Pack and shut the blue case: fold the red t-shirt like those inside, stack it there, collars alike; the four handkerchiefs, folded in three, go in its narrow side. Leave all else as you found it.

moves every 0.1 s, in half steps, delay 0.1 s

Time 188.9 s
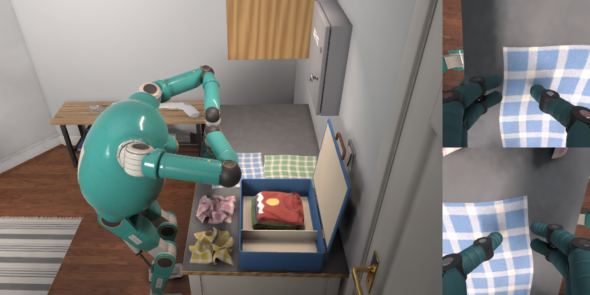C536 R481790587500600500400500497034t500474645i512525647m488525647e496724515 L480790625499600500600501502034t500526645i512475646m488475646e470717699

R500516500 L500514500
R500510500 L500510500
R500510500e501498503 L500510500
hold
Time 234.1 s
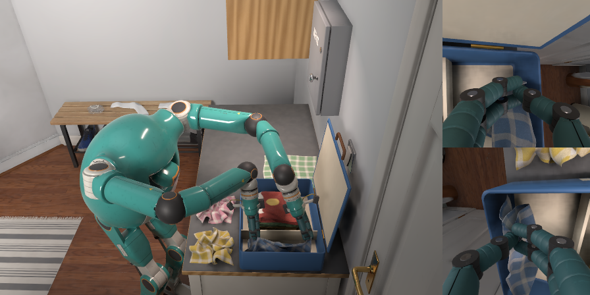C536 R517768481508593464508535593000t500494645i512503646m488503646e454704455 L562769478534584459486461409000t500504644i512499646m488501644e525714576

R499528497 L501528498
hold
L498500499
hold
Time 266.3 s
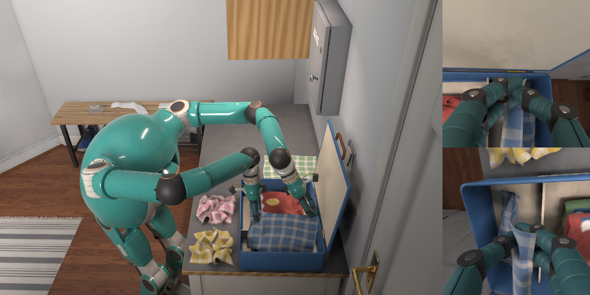C536 R519759495509597478507522597000t500496647i512507648m488506647e456692462 L567753491548583473487476404000t500503644i512500646m488502644e526703581

R499518518 L503518520
hold
R499500502
R499500502
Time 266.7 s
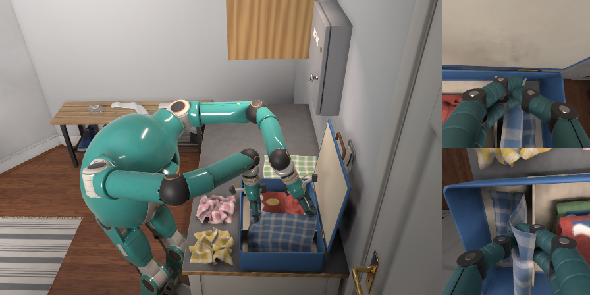C536 R519762498509597478507521597000t500496647i512507648m488506647e457694464 L568757495548584473488476404000t500503644i512500646m488502644e527705585

hold
hold
hold
hold
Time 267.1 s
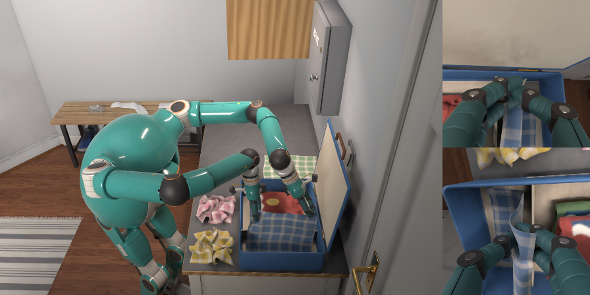C536 R519762498509597478507521597000t500496647i512507648m488506647e457694464 L568757495548584473488476404000t500503644i512500646m488502644e527705585

hold
hold
R499514493497500501500 L502514492502500501500e497500489
R497530485493500501500 L501530482501502503500
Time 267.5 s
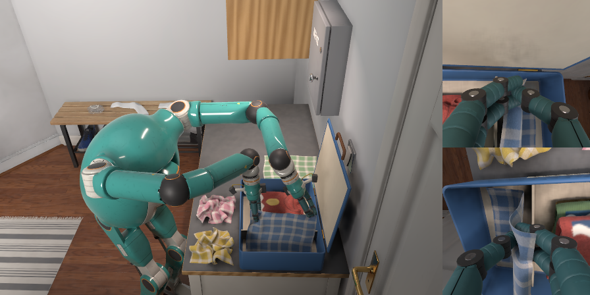C536 R520762498509597478507521597000t500496647i512507648m488506647e457694464 L568757495548584474488476404000t500503644i512500646m488502644e527705585

R497536476487500499500 L500534475496502503500
R498534471484500500500 L501534473490502501500
R497530473481502501500 L499530472488502500500
R498530471481502501500e508504514 L499530472488502500500
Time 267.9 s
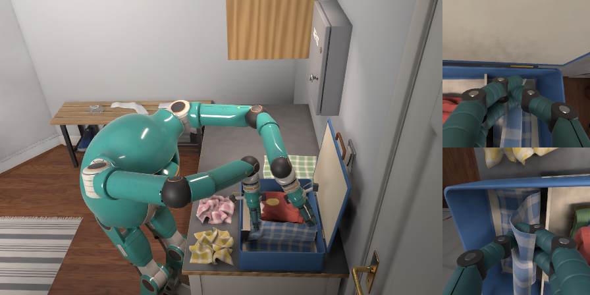C536 R519770492508595469507531595000t500496647i512507648m488506647e458697464 L568764489545584470487473405000t500503644i512500646m488502644e527708581

R498530471481502501500 L500530470487504502500
R497530469481500501500 L501530469486504501500
R496532470481500501500 L500530470487504499500
R498532471479502500500 L499530470488502500500
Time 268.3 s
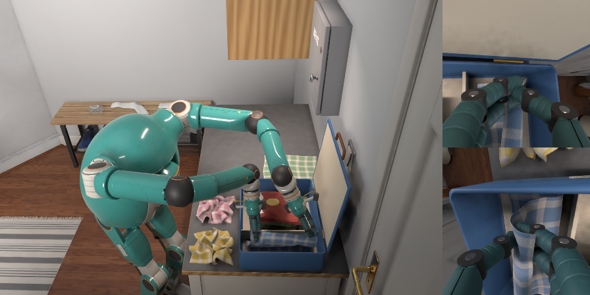C536 R519776486507590456508543590000t500496647i512507648m488506647e460699467 L567771483544581461485464408000t500503644i512500647m488502644e526713579

R497532469479502500500 L500530470488502500500
R498530471481500501500 L500528470488502500500
R497526477486500501500 L500526479491502500500
R498520487488500500500 L501520487493502501500
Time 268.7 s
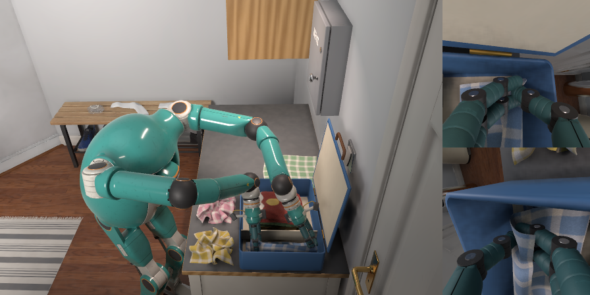C536 R518782479506583444508556583000t500496647i512507648m488506647e462703469 L567777477542578454484457411000t500503644i512500647m488502644e525719576

R498512495
L501504498
hold
R498500499
hold
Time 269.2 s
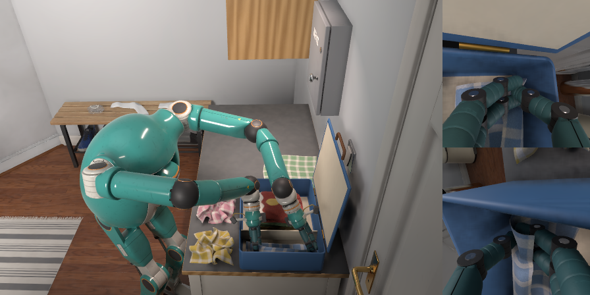C536 R518784478506581441508559581000t500496647i512507648m488506647e463705470 L566779475542577452483455412000t500503644i512500647m488502644e525721576

hold
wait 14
R498502503509500500500 L502504505505498498500
R499504506518500501500 L501512510512498500500
R499504506521500500500 L503514511515498502500
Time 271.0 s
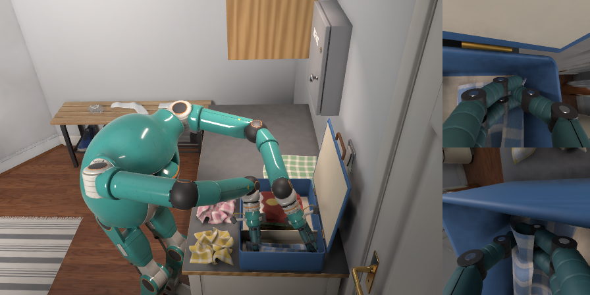C536 R518785479506583444508555583000t500496647i512507648m488506647e462705470 L566780476542578454484457411000t500503644i512500647m488502644e525721575

R501504507521500500500 L503514511514496503500
R500504509522500501500 L502514513515496502500
R500504509523500499500 L501516514515496502500
R500504509523498499500 L500514516517496503500
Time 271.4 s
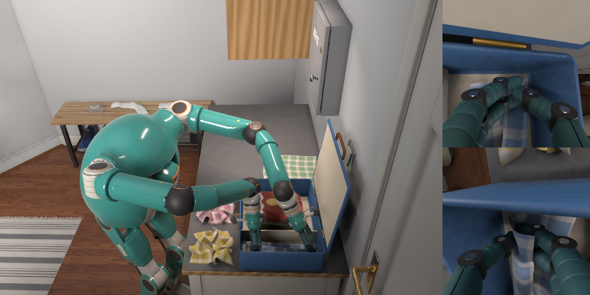C536 R518786480506591458508542591000t500496647i512507648m488506647e460706464 L567783479542583464486467407000t500503644i512500647m488502644e524721572

R499504511526498498500e484500471 L500514516518496501500
R500504512532498500500 L502514517522496501500
R500504512533500502500 L501514519524496502500
R501502507522500501500 L502506513517496503500
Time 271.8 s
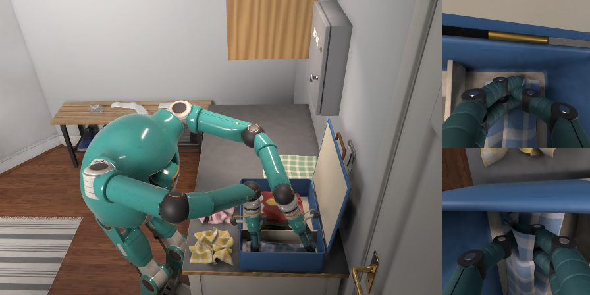C536 R519787483506597477507522597000t500496647i512507648m488506647e457707458 L567787483542588477489480403000t500503644i512500647m488502644e522721568

L502504505
hold
hold
hold
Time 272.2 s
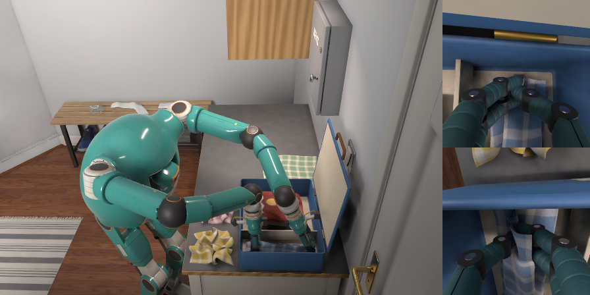C536 R519788484506599484507516599000t500496647i512507648m488506647e455708456 L567787484541589482491485402000t500503644i512500647m488502644e521721565

R498502499504500500500 L500498500
R498502499507500499500t500508494i500494496m500495496 L501496503503500499500t500498498i500502498m500499500
R500494500512500500500t500493498i500506498m500507498 L502492505507498499500t500511501i500489500m500486502
R500486504514500499500t500483499i500514499m500514499 L501486507509498500500t500519502i500480500m500481502
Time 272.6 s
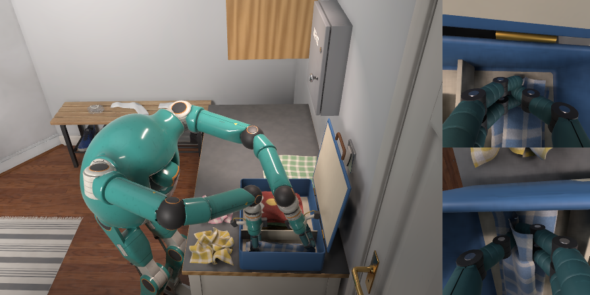C536 R519788484506599487507512599000t500495646i512507647m488507647e454709454 L567787484541590484491486401000t500503643i512499646m488501645e521721565

R500482512514500499500t500481500i500516500m500515500 L500480509509498500500t500521502i500478500m500478502
R500478516514498499500i500512501 L499476511510498499500t500515501i500484500m500483501
R501474519514498499500t500494500i500505500m500505500 L496472511510498499500t500506500i500493500m500491500
R501470519512500500500t500499500i500501500m500501500 L495468513509498500500t500501500i500498500m500497500
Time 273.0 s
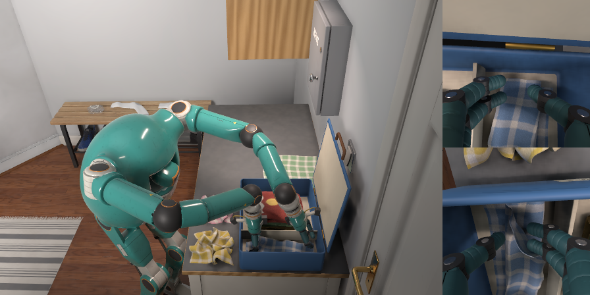C536 R519784487507600498506501600028t500477645i512522646m488522646e452709452 L567782487542590491492493401028t500524645i512478646m488479646e520718563

R502466522509500500500 L493464512510498503500i500501500
R502458522507500499500 L491456511507498504500
R496440516503500499500e496462503 L483442509501500507500
R491420509497500501500 L476426510492502510500
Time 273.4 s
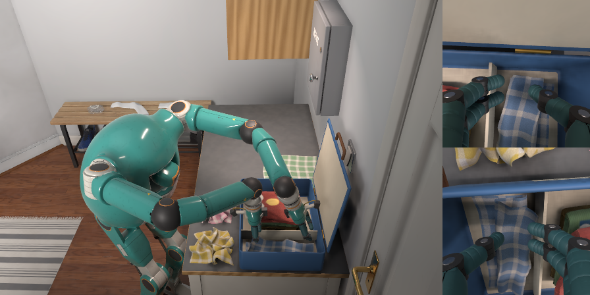C536 R519775492507600505506495600028t500477645i512522646m488522646e452706451 L565774489540592496494498400029t500524645i512478646m488478646e520713563

R483412497493500501500 L470418504488504509500
R480418491493500501500 L470424497488504509500
R485450490495500502500 L478454495
R494482494 L492484498498500503500
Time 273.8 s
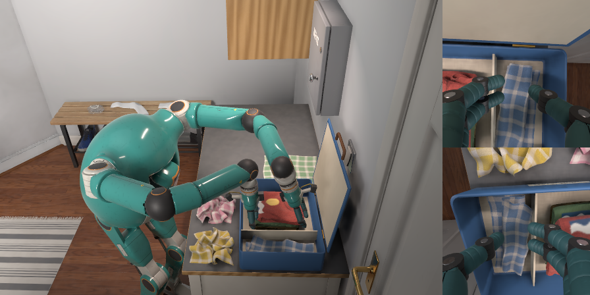C536 R515758491508600500506499600028t500477645i512522646m488522646e449696451 L559758489534593488492490401029t500524645i512478646m488478646e522705569

R500500500
hold
hold
hold
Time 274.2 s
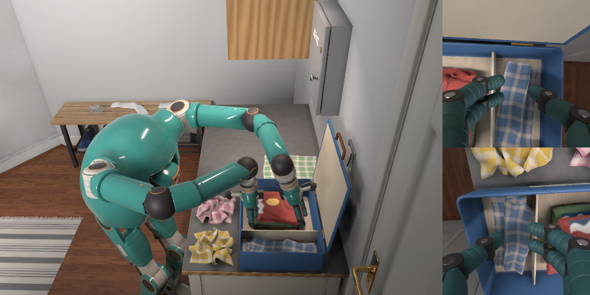C536 R515757491507600500506500600028t500477645i512522646m488522646e449695451 L559757489533594488492490401029t500524645i512478646m488478646e522704570

L499500497
hold
hold
hold
R511526497496500500500t500505500i500496500m500496500 L492492518498490503500
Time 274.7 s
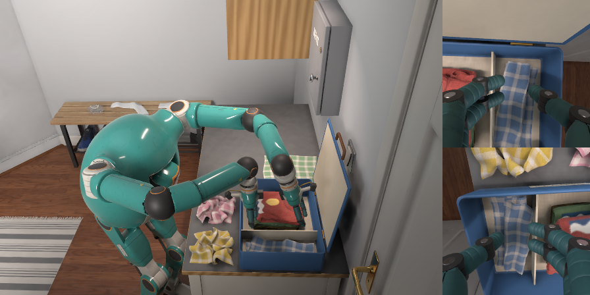C536 R515757491507600500506500600028t500477645i512522646m488522646e449695451 L559757489533594488492490401029t500524645i512478646m488478646e522704569

R524552495492500502500 L482484536497482510500
R528564495491500504500t500505500i500496500m500496500e530530528 L481480547496478511500
R529562498491500504500t500504500i500496500m500496500e528526532 L481480547498478512500
R528562495491502504500t500501500i500500501m500500501e527528533 L479480546498478512500
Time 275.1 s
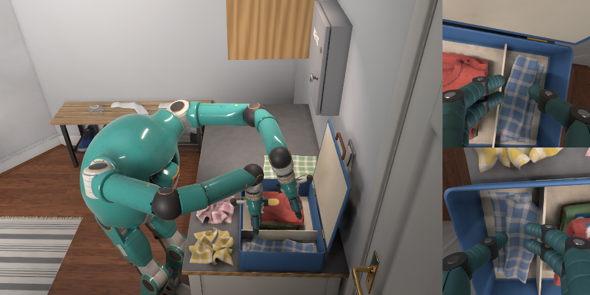C536 R520768489504600494506505600019t500482645i512518646m488518646e453699454 L555754496529595489505487401029t500524645i512478646m488478646e524702575

R526560494492502502500t500504498i500497499m500497499 L478482543498478512500
R518556496492500502500t500501500i500498500m500498500 L477482545500476512500
R510550499t500504499i500497499m500497499 L476484546501476510500
R505546498495500502500t500507498i500494498m500494498 L474482547501478510500e504482539
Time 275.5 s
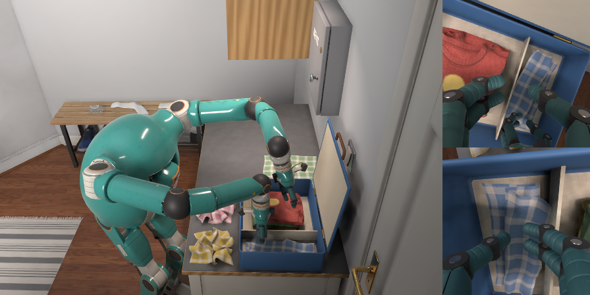C536 R524780489502599488506511599014t500485645i512516646m488515646e458706461 L551750506522597493523487404029t500524645i512478646m488478646e526700584

R505544498495500502500t500500501i500499501m500499501 L474484547500478512500
R504536500496500503500t500501500i500498500m500498500 L477490542501478510500
R503528499498500503500t500496502i500502501m500502501 L482496536503482506500
R499516493496500503500 L485500526503488504500
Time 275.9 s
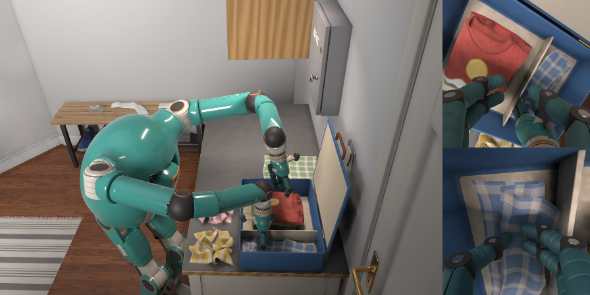C536 R525789488500599486506514599008t500487645i512513646m488513646e461712464 L545747516516599496539490409029t500524645i512478646m488478646e527697592

R499506490495500502500 L490500517501492503500
R498502487493500501500i500502501m500502501 L493500512501492503500
R499500486491500500500 L494500510501492503500
R500498484491500500500 L494500510501494503500
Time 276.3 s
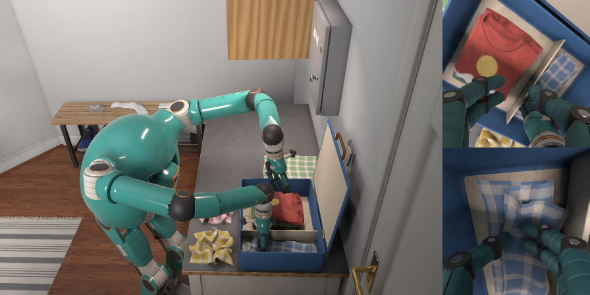C536 R525790486499598482506518598012t500485646i512514647m488514647e461713465 L543747520515599498546491412029t500524645i512478646m488478646e527697595

R501496487493500501500 L493502512502494501500
R499484493498500499500 L491502516501494503500
R497468501502500497500e492474489 L490500517500492504500
R494450506507500495500m500499500e487462482 L488498521500490504500
